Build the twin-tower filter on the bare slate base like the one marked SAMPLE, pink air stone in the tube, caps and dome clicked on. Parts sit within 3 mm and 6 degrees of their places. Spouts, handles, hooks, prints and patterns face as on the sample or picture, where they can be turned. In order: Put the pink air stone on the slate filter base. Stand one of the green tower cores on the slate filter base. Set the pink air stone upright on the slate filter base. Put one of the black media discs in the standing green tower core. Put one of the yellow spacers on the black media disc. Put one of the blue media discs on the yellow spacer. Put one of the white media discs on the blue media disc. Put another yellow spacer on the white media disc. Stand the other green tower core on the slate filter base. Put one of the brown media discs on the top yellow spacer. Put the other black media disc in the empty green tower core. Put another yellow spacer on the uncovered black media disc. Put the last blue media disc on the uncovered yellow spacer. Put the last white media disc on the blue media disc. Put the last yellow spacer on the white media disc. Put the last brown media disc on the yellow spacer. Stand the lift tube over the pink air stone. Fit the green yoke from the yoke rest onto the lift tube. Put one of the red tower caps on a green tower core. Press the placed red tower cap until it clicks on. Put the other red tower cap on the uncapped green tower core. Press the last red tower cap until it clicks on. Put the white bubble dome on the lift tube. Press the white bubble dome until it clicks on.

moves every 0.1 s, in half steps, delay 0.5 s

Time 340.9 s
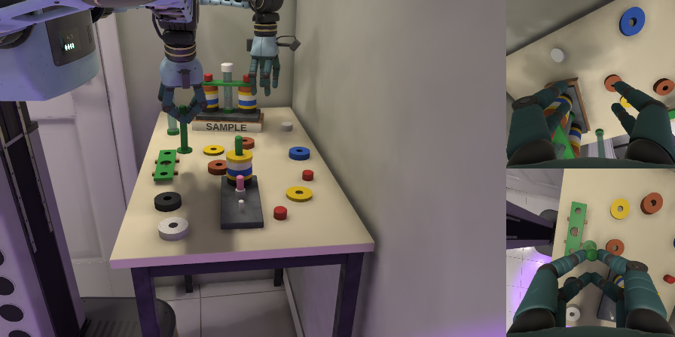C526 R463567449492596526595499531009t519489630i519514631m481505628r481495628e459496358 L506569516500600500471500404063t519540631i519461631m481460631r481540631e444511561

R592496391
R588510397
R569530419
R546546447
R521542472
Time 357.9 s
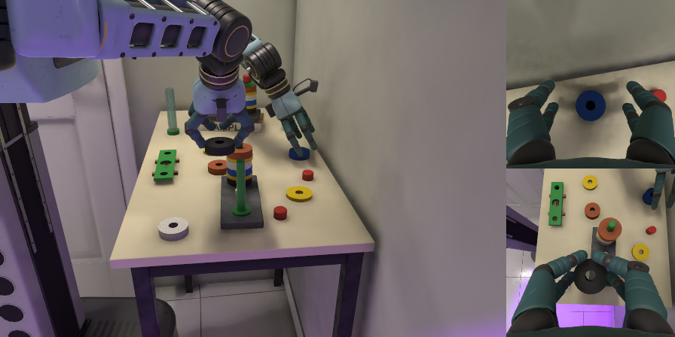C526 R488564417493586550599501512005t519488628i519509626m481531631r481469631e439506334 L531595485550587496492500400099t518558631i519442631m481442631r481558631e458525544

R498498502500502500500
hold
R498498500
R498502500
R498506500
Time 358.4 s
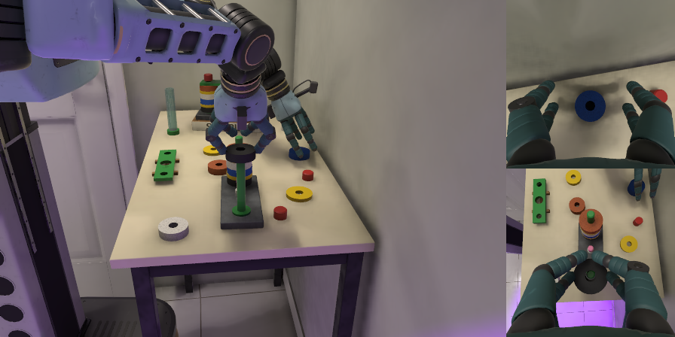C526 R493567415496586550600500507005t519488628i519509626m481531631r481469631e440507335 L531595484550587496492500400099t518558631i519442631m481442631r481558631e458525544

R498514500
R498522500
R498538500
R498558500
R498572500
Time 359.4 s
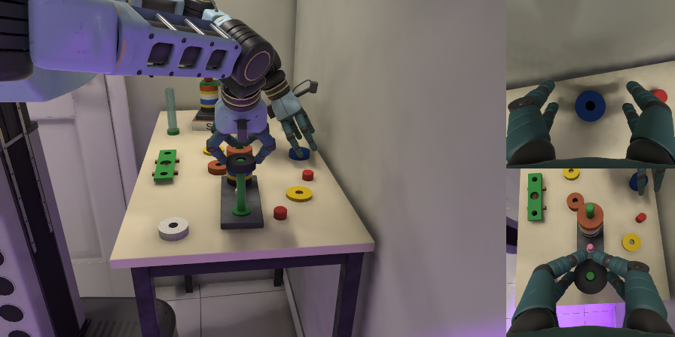C526 R493575415496586550600500507005t519488628i519509626m481531631r481469631e442510335 L531595484550587496492500400099t518558631i519442631m481442631r481558631e458525544

R498530500
R498514500
hold
hold
hold
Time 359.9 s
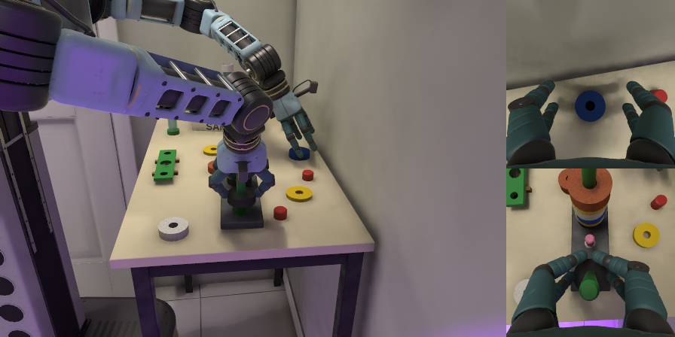C526 R493592415496586550600500507005t519488628i519509626m481531631r481469631e444516337 L531595484550587496492500400099t518558631i519442631m481442631r481558631e458525544

R498500500t500499500i500501501r500517496
Rt500493502i500508503m500489498r500511498
R498498502t500480503i500522505m500502500r500498500
R498494502t500472503i500530504m500510500r500490500
R498468502t500477501i500526502m500512500r500488500
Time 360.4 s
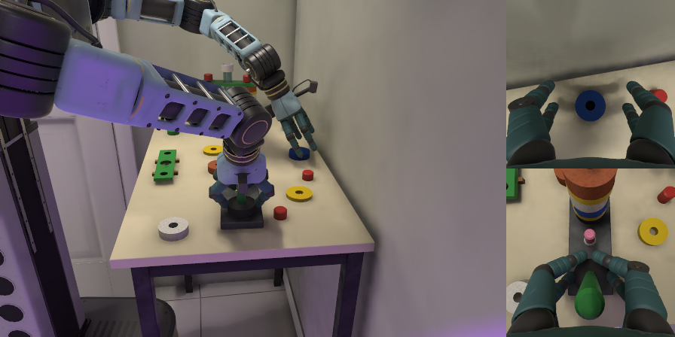C526 R493595415497586550600500507005t519488628i519509626m481530631r481469631e445516338 L531595484550587496492500400099t518558631i519442631m481442631r481558631e458525544

R498436500m500511500r500489500
R498400500m500505500r500495500
R498378500
R502364504494500499500e489450493
R509368509490500499500e505442509
R537408528480500500500e547448545
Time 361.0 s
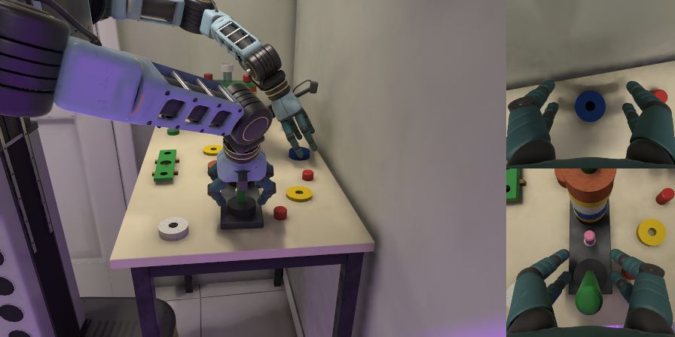C526 R493591415497586550600500506062t519460631i519539631m481541631r481459631e444515337 L531595484550587496492500400099t518558631i519442631m481442631r481558631e458525544

R569458550472500499500e584460583
R592514564464500498500e604476616
R597550569462500498500e602492634
R592576564462500496500
R584590559462502496500
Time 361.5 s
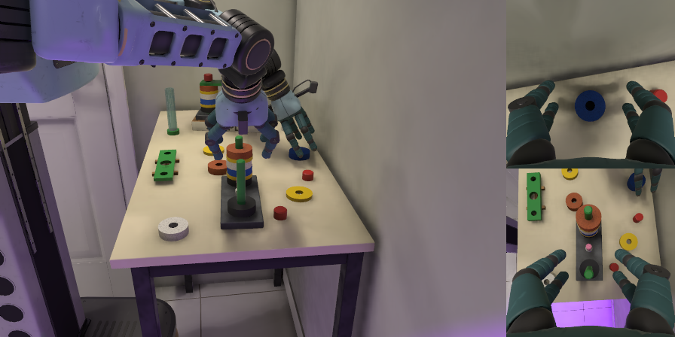C526 R495565416498589546600499506067t519458631i519541631m481542631r481458631e443505337 L531595484550587496492500400099t518558631i519442631m481442631r481558631e458525544

R571604552462502494500
R558614542464502494500
R537608528470500495500
R519592514476500495500
R506560505
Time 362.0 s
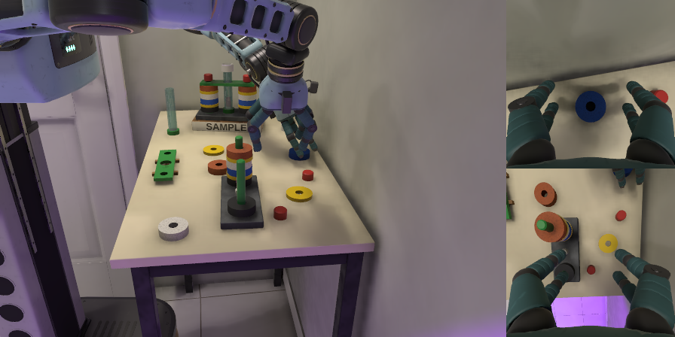C526 R515575428497598521600501506067t519458631i519541631m481542631r481458631e463504363 L531595485550587496492500400099t518558631i519442631m481442631r481558631e458525544

hold
hold
hold
hold
hold
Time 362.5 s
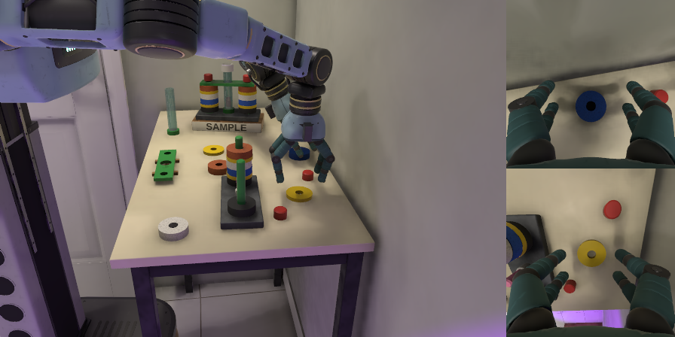C526 R523595434499600501600501506067t519458631i519541631m481542631r481458631e469514385 L531595485550587496492500400099t518558631i519442631m481442631r481558631e458525544

hold
hold
R496500496
hold
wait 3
R498520500t500504500i500496500m500495500r500505500
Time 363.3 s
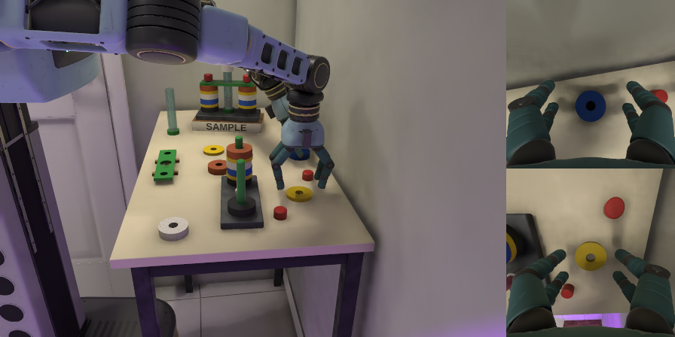C526 R523597434500600500600500506067t519458631i519541631m481542631r481458631e469515386 L531595485550587496492500400099t518558631i519442631m481442631r481558631e458525544

R498540500
R498544500t500501500i500499500m500499500r500501500
R498530500t500504500i500493500m500494500r500506500
R498514500t500501500i500499500m500499500r500501500
Rt500505500i500493500m500493500r500507500
Rt500500501i500501500m500499500r500501500
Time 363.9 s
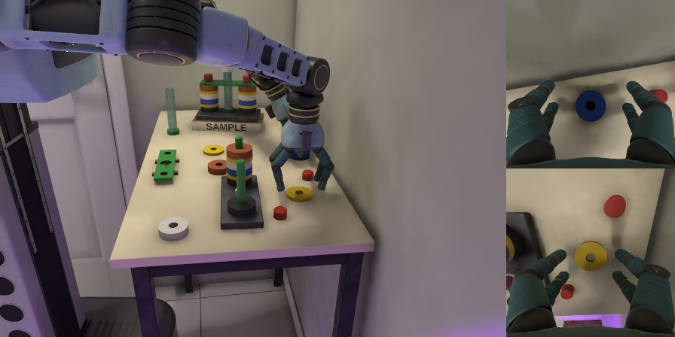C526 R523600434500600500600500506062t519461631i519539631m481539631r481460631e469517386 L531595485550587496492500400099t518558631i519442631m481442631r481558631e458525544

hold
Rt500498500
hold
Rt500505500i500495500m500495500r500505500
hold
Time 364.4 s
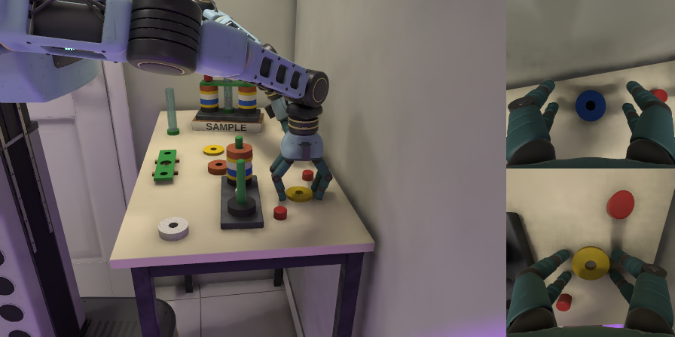C526 R523603434500600500600500506054t519464631i519535631m481536631r481463631e469519388 L531595485550587496492500400099t518558631i519442631m481442631r481558631e458525544

hold
Rt500505500i500495500m500495500r500505500
R498504498t500505500i500495500m500495500r500505500
Rt500505500i500495500r500505500
Rt500505500i500495500m500495500r500505500
Rt500505500i500495500m500495500r500505500
